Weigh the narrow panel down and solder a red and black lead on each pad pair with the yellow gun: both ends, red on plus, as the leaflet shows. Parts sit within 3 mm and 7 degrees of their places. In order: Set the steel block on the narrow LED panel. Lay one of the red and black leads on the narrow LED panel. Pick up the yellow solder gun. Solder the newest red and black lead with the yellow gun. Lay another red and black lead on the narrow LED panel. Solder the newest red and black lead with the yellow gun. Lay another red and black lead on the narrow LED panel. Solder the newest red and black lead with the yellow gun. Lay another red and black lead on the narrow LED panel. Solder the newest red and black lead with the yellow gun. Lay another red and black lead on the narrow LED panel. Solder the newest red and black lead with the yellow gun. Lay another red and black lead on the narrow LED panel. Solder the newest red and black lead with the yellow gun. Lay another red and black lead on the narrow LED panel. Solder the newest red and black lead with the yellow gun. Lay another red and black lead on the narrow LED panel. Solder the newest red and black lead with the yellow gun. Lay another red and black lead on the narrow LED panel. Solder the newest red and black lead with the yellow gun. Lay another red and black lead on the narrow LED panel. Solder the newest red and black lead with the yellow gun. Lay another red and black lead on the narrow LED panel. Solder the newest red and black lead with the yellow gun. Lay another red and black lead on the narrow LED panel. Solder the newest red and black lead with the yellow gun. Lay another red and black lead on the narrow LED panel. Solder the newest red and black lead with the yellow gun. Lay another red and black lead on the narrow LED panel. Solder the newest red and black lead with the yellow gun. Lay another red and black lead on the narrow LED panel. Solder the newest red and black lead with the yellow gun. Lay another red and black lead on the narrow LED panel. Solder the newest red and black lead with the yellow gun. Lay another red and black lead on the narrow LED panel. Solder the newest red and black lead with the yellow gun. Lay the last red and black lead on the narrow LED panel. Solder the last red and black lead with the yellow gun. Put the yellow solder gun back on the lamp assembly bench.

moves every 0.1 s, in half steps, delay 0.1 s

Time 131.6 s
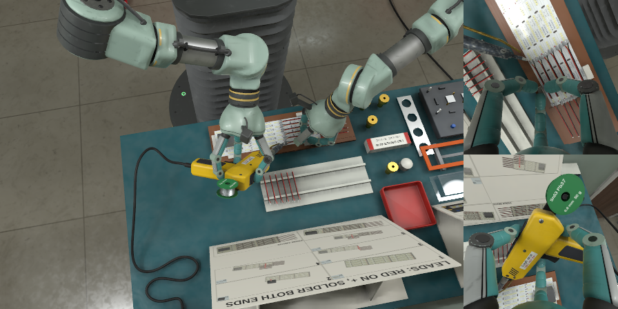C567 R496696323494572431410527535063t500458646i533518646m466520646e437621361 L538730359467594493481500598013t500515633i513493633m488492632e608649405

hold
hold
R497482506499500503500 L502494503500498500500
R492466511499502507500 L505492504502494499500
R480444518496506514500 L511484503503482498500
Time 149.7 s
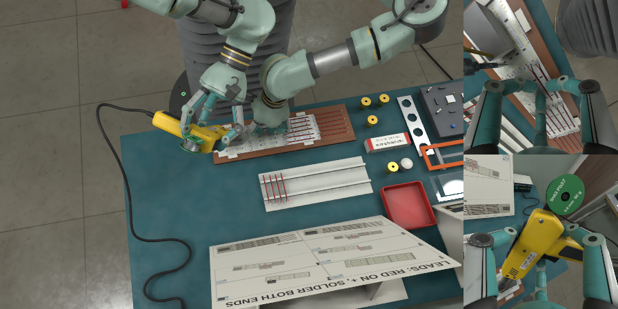C567 R480682338460557428413500549063t500458646i533518646m466520646e452602370 L513732367482598496481500598015t500516634i513493633m487492633e586647388

R516526516 L508486502492500534500
R504514507 L504490503495500521500t500499499
L498494501499500510500
R497498502
hold
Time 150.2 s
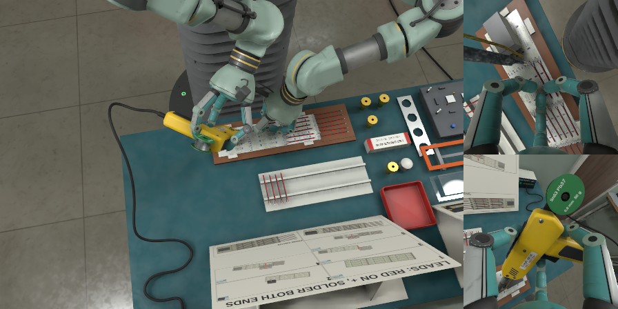C567 R483686340460557428413500549063t500458646i533518646m466520646e456605369 L514730367466594493481500598013t500514633i513493633m487493633e595652394

hold
R499496503
R498500501
R498502501
R498506501 L499496503
R498506501 L502494503500498500500
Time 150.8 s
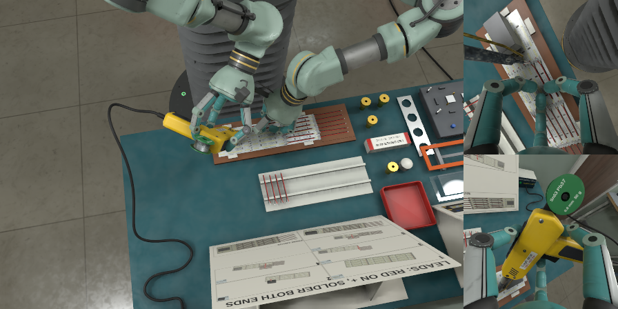C567 R482687340460557428413500549063t500458646i533518646m466520646e456605369 L514730367466594494481500598013t500514633i513493633m487493633e595652394

R496504500 L506490503502494499500
R497492502 L516482500503482498500
R498484505 L523476492506468494500
R500484512 L527476474510448492500
R499492514 L527480453513430491500
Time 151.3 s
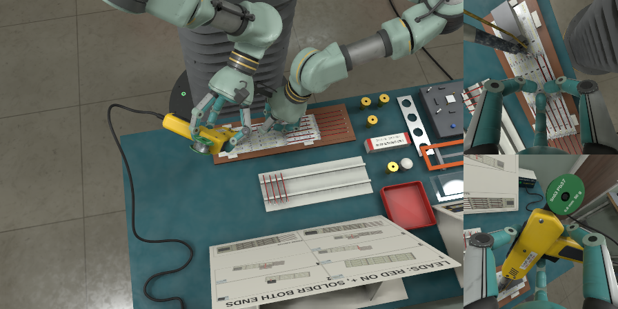C567 R482686340460557428413500549063t500458646i533518646m466520646e456605369 L518727365470595491464497593013t500514633i513493633m487493633e597649395

R497500511 L526486435517418489500
R497504506 L521490427518412488500
R497506502 L516494422520410487500
R496504500 L515496423518408488500
R497494502 L515496423517408486500
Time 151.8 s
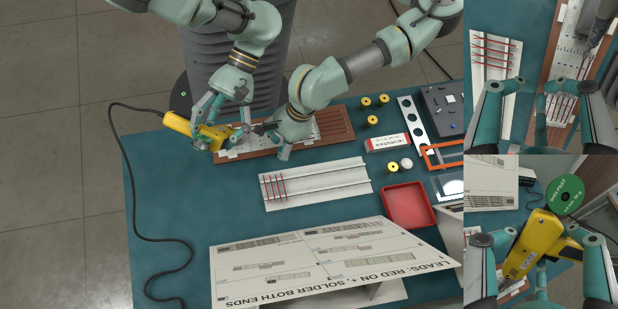C567 R482688341460557428413500549063t500458646i533518646m466520646e457606369 L523725348486599491413492548013t500514633i513493633m487493633e589648390

R500482504 L515498423517410486500
R500470504 L513498424516420487500
R496460500 L510502428513432491500
R488448491 L506506440510448492500
R480442481 L503510455506464494500
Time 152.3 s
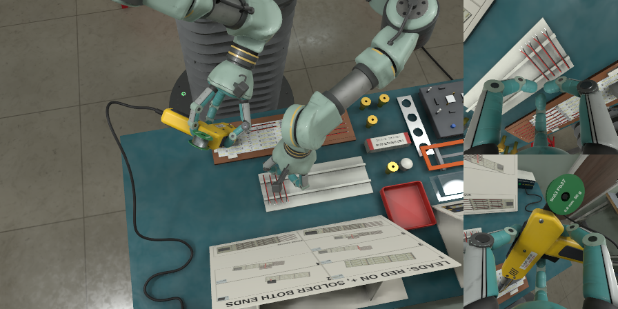C567 R481682340460557428413500549063t500458646i533518646m466520646e454601371 L527726331498600499401498489013t500514633i513493633m487493633e573649383

R471448468 L497512474
R463462459 L496510489499494498500
R463478459 L496506497
R472488465 L498502501
R485494481
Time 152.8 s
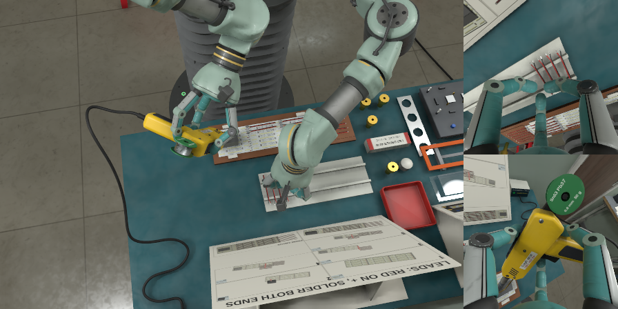C567 R474675331460557429413500549063t500458646i533518646m466520646e443597372 L526729327500600500402500482013t500514633i513493633m487493633e568651381

R494496494
hold
hold
L500506504
L500516504
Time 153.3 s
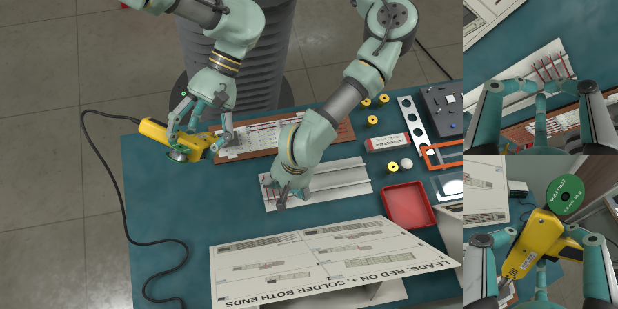C567 R473674330460557428413500549063t500458646i533518646m466520646e442597372 L526729327500600500402500482013t500514633i513493633m487493633e568651381

L500520504
L499516503
L499510503
L499508503
L502504503
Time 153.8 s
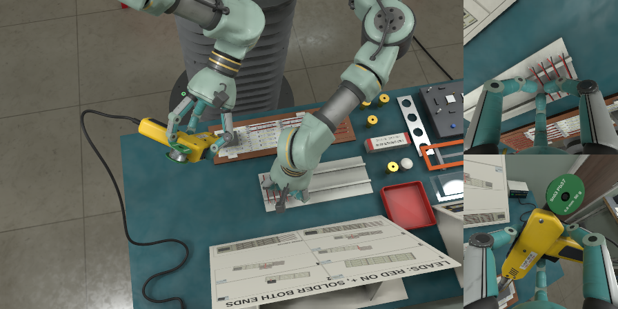C567 R473675330460557428413500549063t500458646i533518646m466520646e442597372 L526733327500600500402500482013t500514633i513493633m487493633e568654381

L506502503
L507502505
L507502505t500497501i496502500m504502500
Lt500496501i495502500m505502500
Lt500496501i495502500m505503500
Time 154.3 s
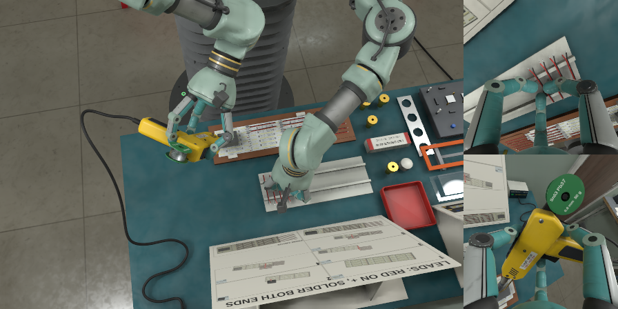C567 R473675330460557428413500549063t500458646i533518646m466520646e442597372 L527734327500600500402500482007t500511632i510494633m490494633e569654381

Lt500496500i495503499m505503499
Lt500501500i495503500m505503500
Lt500501500
Lt500498499i498502498m502502498
Lt500495497i496502495m504503495
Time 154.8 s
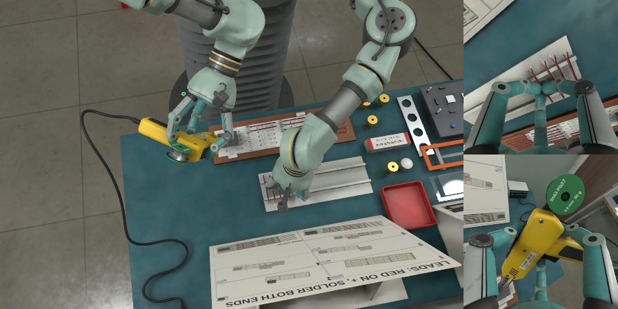C567 R473675330460557428413500549063t500458646i533518646m466520646e442597372 L527734327500600500402500482002t500511633i506496633m493496634e569654381

hold
L500494504500502500500i497502497
L500486504500508500500
L496472514500524500500
L491462525500544500500
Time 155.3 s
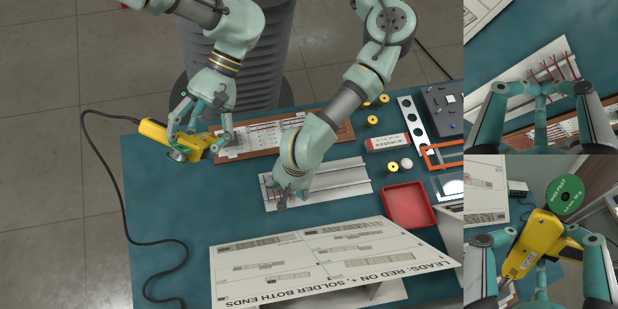C567 R473675330460557428413500549063t500458646i533518646m466520646e442597372 L527732328500600500401500487000t500509632i506496632m494496632e569653381

L483462548500568500500
L475470566500588500500
L467482580500600500500
L465490586500604500500
L465496586500606500500
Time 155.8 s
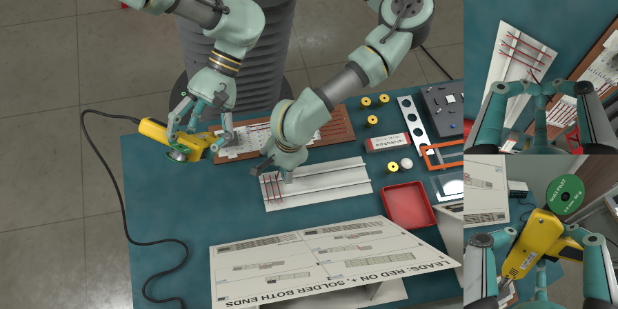C567 R473674330460557428413500549063t500458646i533518646m466520646e442597372 L521727342500600499414500552000t500509632i506496632m494496632e575645383

L466498587502606499500
L468502586502600499500
L468508582502588499500e500498500
L474516569500566500500
L478522551501544502500
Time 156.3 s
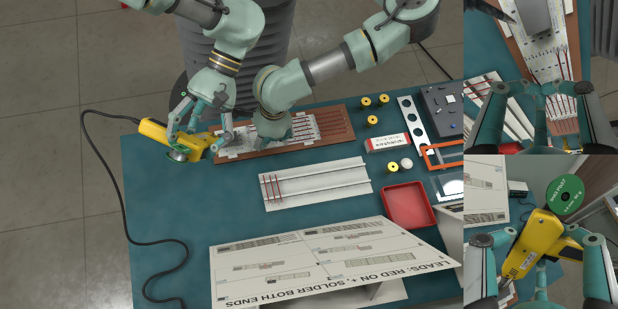C567 R473675330460557428413500549063t500458646i533518646m466520646e442597372 L514728360500600499471501596000t500509632i506496632m494496632e575642383

L487524530501524502500
L494522515
L500518504
L501514502
L501510502
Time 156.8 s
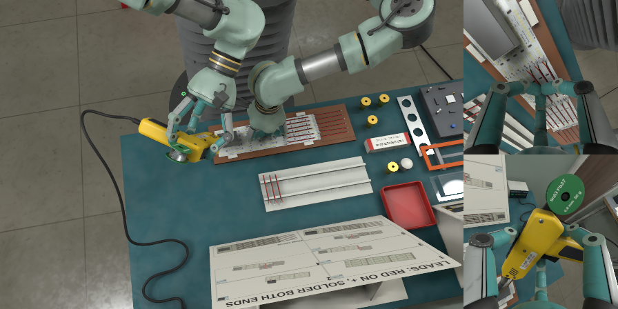C567 R473675330460557428413500549063t500458646i533518646m466520646e442597371 L513733364500600500482500598000t500509632i506496632m494496632e574646383

L499506503
L499502503t500499499i499501498m501501498
Lt500503500i503499500m497499500
Lt500505501i506497501m494497501
Lt500506501
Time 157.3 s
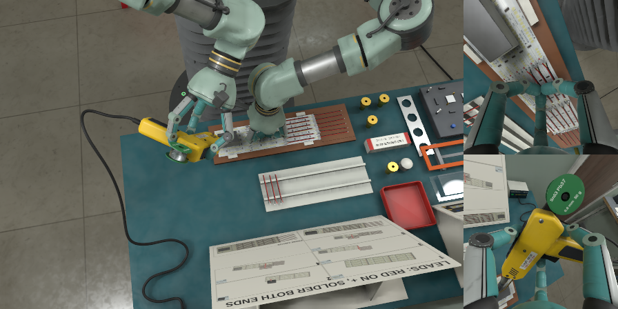C567 R473675330460557428413500549063t500458646i533518646m466520646e442597372 L513735364500600500481500598004t500510631i508495632m491495632e574647383

Lt500505502m496497501
Lt500505502i502499501m497498501
Lm497498501
Lt500504502
R507502508 L499496503t500504503
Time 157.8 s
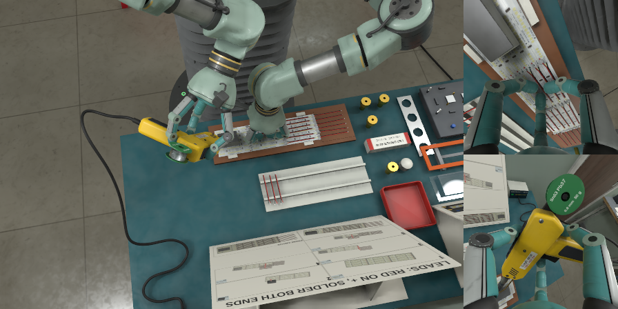C567 R473675330460557428413500549063t500458646i533518646m466520646e442597372 L513734364499600500481500598013t500514631i512493633m487492633e574646383

R514508513 L501490502
R525520520 L504488503498500508500
R535526526 L506486503495500521500m501501500
R539534529 L511486503492500534500t500498500
R539536529 L513484502491500542500t500497499
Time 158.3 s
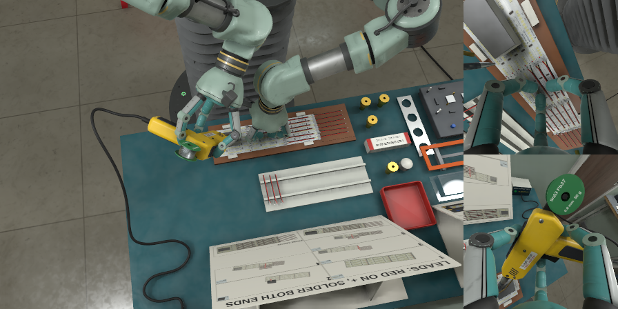C567 R479680334460557428413500549063t500458646i533518646m466520646e450600370 L513732364489599498481500598015t500517634i512493633m487492633e582648386

R529534523 L511484503491500542500
R518526515t501529491m515491496 L508486502494500535500
R505514509 L503490501495500521500t500499499
L500494500
R497498502 L497496502499500503500
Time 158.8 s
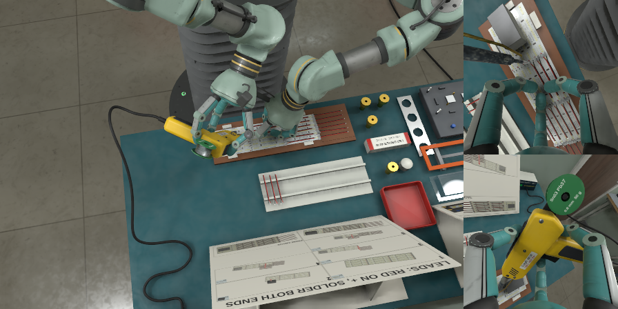C567 R483686337460557428413500549063t500458646i533519646m466520646e456605369 L515730364467594493481500598013t500514633i512493633m487493633e595653394

hold
hold
R498498501
R498500501
R497504502
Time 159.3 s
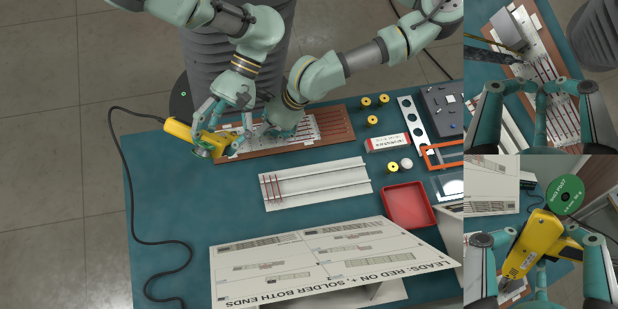C567 R483686337460557428413500549063t500458646i533519646m466520646e456605369 L514730364466594493481500598013t500514633i512493633m487493633e596654394

R497504502
R497506502 L502494503500498500500
R497502499 L506490503502494499500
R498494501 L514484501503482498500
R500484504 L519478494506468494500
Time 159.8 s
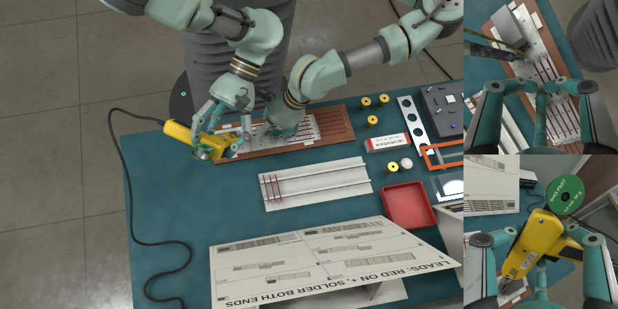C567 R483688336460557428413500549064t500458646i533519646m466520646e456606368 L516729364467594493477499597013t500514633i512493633m487493633e597653395

R500486512 L523478476511448491500
R497492515 L523480455515430490500
R497500511 L519484439517418489500
R497504506 L514488430518412488500
R497506502 L509492426517410486500
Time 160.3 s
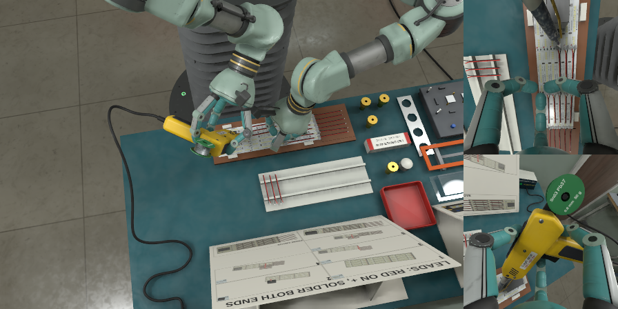C567 R483687338460557428413500549064t500458646i533519646m466520646e456605369 L521725353479597490430493571013t500514633i512493633m487493633e593650392

R496504500 L507496425517408486500
R498494501 L505496426517408486500
R500482504 L505498426518410488500
R500470504 L504500429517420489500
R496460500 L504502434513432491500
